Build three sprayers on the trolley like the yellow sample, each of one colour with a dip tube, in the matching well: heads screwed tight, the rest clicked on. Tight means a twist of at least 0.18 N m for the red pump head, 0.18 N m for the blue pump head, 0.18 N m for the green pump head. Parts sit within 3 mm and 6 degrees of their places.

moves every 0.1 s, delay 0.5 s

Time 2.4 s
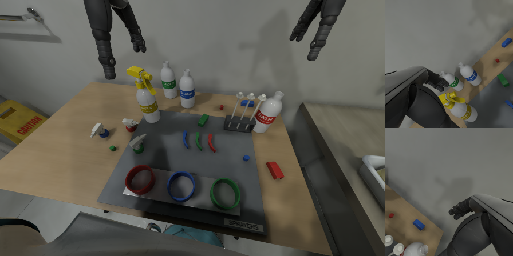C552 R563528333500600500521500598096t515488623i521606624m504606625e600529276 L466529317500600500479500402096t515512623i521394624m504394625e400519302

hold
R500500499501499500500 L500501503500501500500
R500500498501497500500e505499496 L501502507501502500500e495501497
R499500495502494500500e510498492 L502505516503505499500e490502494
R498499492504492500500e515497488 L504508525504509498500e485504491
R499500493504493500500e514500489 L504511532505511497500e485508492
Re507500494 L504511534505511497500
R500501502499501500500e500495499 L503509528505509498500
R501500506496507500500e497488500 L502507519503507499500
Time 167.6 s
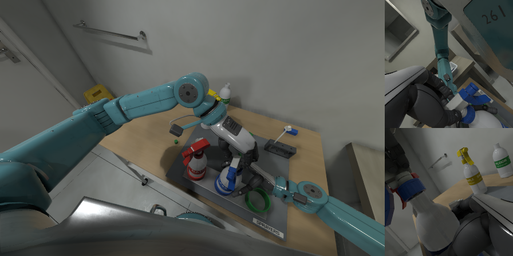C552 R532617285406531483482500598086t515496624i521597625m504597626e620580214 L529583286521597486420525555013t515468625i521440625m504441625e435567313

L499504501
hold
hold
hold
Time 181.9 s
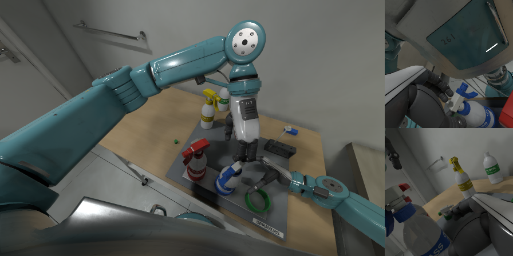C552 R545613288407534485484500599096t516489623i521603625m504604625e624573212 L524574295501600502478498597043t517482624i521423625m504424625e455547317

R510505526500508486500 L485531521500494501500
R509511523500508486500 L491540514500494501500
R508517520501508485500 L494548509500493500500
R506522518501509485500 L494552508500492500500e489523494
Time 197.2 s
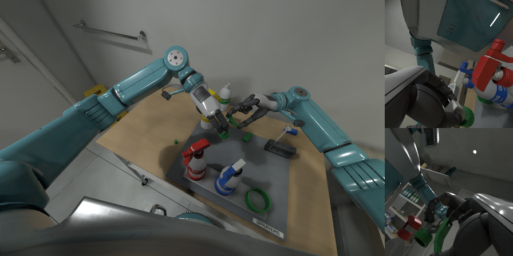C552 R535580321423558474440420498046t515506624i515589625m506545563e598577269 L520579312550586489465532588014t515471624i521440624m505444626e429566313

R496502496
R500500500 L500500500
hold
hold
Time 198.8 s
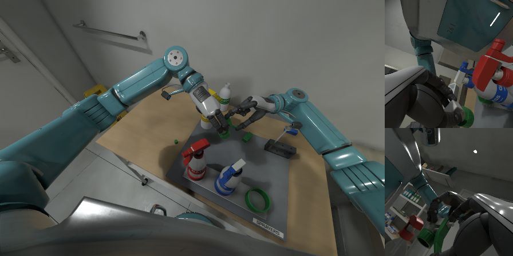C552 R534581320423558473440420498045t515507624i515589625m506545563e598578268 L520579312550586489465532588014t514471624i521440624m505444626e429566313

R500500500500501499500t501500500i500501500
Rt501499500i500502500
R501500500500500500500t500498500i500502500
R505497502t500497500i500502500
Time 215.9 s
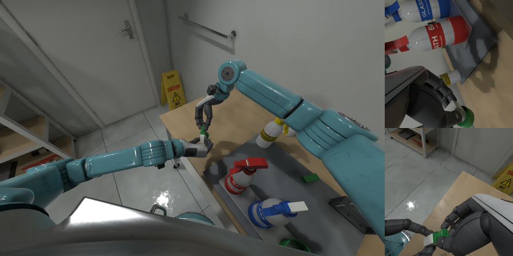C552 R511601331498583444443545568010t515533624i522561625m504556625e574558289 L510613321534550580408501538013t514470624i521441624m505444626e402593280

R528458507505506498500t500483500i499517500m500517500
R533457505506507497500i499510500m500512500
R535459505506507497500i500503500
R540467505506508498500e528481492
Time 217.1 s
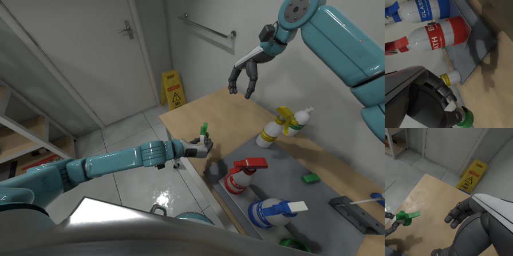C552 R543567342494592461461534586053t515513624i521581625m504580625e592540286 L510614321534550580408501538013t514470624i521440624m503445626e402593280

R555500508506507497500
R555500508506507497500e516497485
R555500508506508497500e514496487
R555499508506508498500e512497487
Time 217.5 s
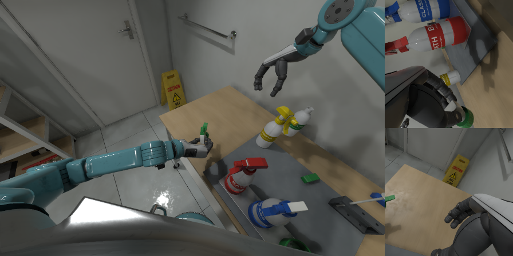C552 R566568345493595469472528592053t515513624i521581625m504580625e604541278 L510614321534550580408501538013t514470624i521440624m503445626e402593280

R554501508506507498500
R552505508507507497500
R549513507507508497500
R544524506506508497500
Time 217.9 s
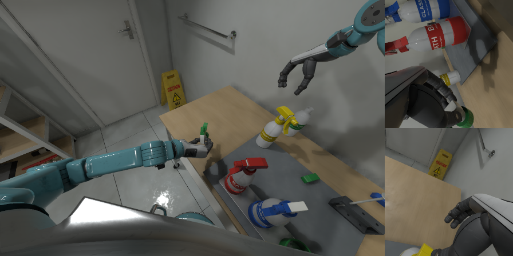C552 R589568349494597478483520596053t515513624i521581625m504580625e611541271 L510614321534550580408501538013t514470624i521440624m503445626e402593280

R540533506506507497500
R535538505506507497500
R532537504506507498500
R524529503505505498500
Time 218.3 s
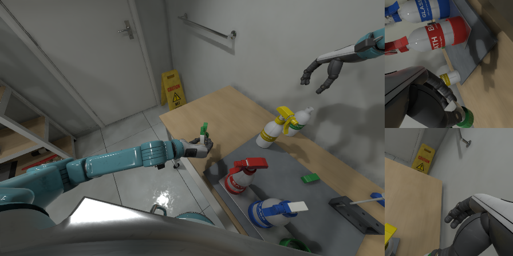C552 R611569352496599488494512599053t515513624i521581625m504580625e615540267 L510614321534550580408501538013t514470624i521440624m503445626e402593280

R515518502503503498500
R506508501
hold
hold
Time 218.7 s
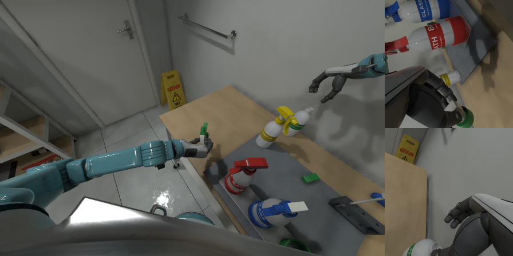C552 R627583354498600496505504600053t515513624i521580625m504580625e618546263 L510614321534550580408501538013t514470624i521440624m503445626e402593280

R500500500
hold
R500504501t501506500i500495500m500495500
R499509501
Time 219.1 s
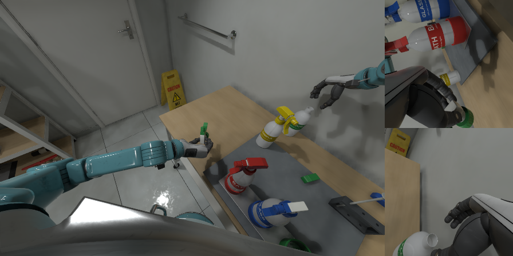C552 R633589355500600500509500600053t515513624i521580625m504580625e618550262 L510614321534550580408501538013t514470624i521440624m503445626e402593280

R498517501i500495500
R498524501501501500500t500504500i500495500m500495500
R499525500t500504500i500495500m500495500
R500520500i500496500m500495500e500505498
R500512500t500504500i500496500m500495500
Rt500504500i500496500m500495500
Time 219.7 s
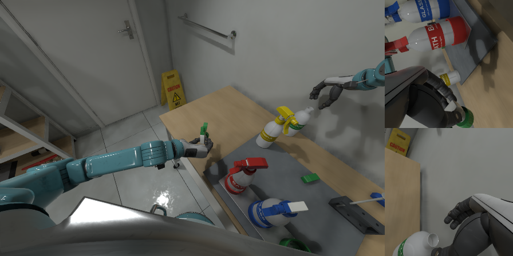C552 R633591355500600500509500600046t515516624i521577625m504577625e618550262 L510614321534550580408501538013t514470624i521440624m503445626e402593280

Ri500496500m500495500
R500500500t500504500i500496500m500495500
Rt500504500i500496500m500495500
Rt500504500i500496500m500495500 Lt498484495
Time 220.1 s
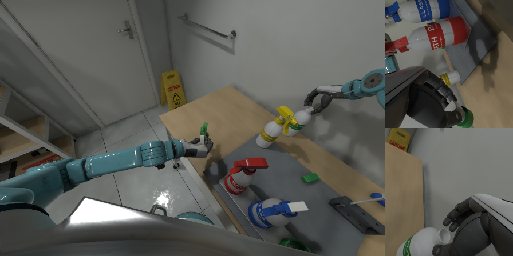C552 R632600356500600500509500600036t515521624i521572625m504571625e617554261 L510614321534550580408501538013t514470624i521440624m503445626e402593280

Rt500504500i500496500m500495500
Rt499500500i500496500m501500500
Rt499501500i499500500m500499500
Rt500509498i499496499m500497499
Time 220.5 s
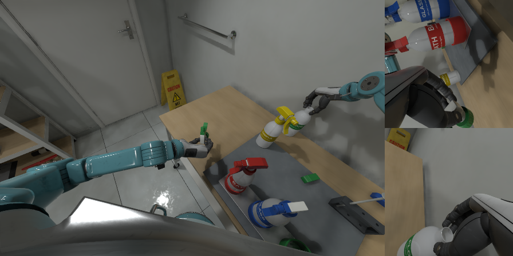C552 R632601356500600501509499600027t516524624i521567625m504566625e617554261 L510614321534550580408501538013t514470624i521440624m503445626e402593280

Rt501516496i499493498m500494498
Rt502515496
Rt501514496i500491497m501494497
hold
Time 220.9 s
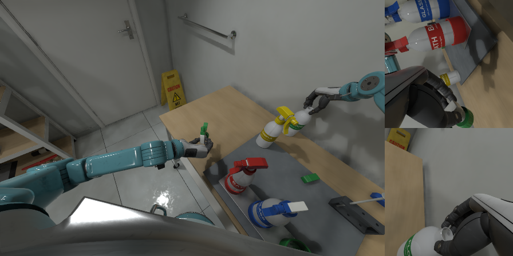C552 R632601356500600501509499600021t516526625i521563625m504562626e617554261 L510614321534550580408501538013t514471624i521441624m502445626e402593280

hold
R500497500m500494498 L496496502499499499500
R500493500 L491490504498498499500
R500484500 L481481508496496498500
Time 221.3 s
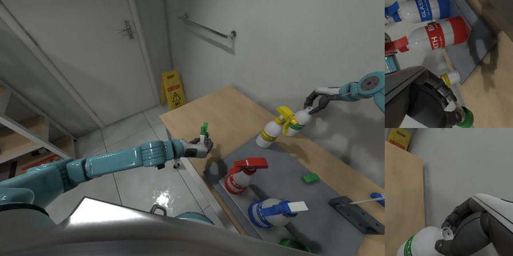C552 R632601356500600501509499600019t515529624i521563625m504562626e617554261 L510614321534550580408501538013t514471624i521441624m502445626e402593280

R500476500 L473473512494493497500
R500470500 L467466515492492497500
R500467500 L465463516492491496500
R500473500 L464463516492491496500
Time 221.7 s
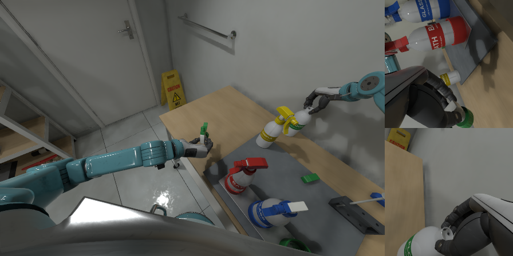C552 R632601356500600500509500600018t515528624i521562625m504561625e617554261 L510613321533550580407501538013t514471624i521441624m502445626e402593280

R500482500 L464463516492491496500
R500491500 L464462516492491496500
L464462516492491496500
L464462517492491496500
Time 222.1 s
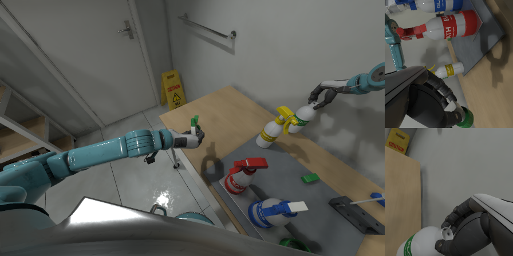C552 R632592356500600501509499600018t515528624i521562625m504561625e618551261 L499603326529555578405507530013t514471624i521441624m502445626e394585281

L464462517491491496500
L464462517491491496500
L464462516492491496500
L464462516492491496500
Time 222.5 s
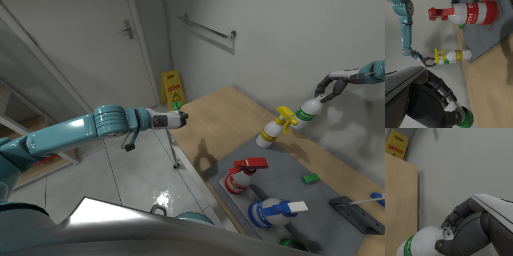C552 R632584356500600501510499600018t515528624i521562625m504561625e618547262 L484588332522563574403516516013t514471624i521441624m502445626e382570282

Rt502514497 L464463516492491496500
L466464516492492496500
L468467514493492496500
L476474511495494497500
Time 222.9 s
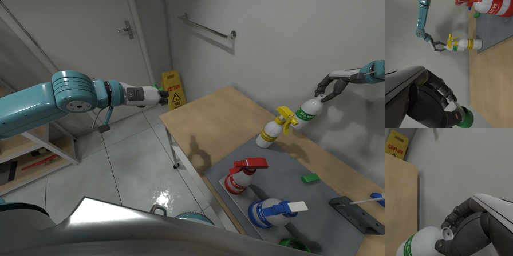C552 R632584356500600501509499600018t515528624i521562625m504561625e618547262 L469572339517571568402522501013t514471624i521441624m502445626e373553278

L484483507496496499500
L492492504
L498498501500499500500
L500500500
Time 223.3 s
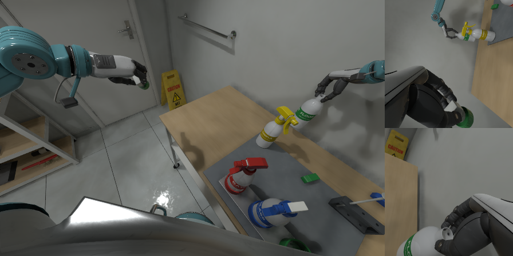C552 R632584356500600501509499600018t516528624i521562625m504561625e618547262 L454557346513578561405527486013t514471624i521441624m502445626e369543273

hold
hold
B498499499
B492494494
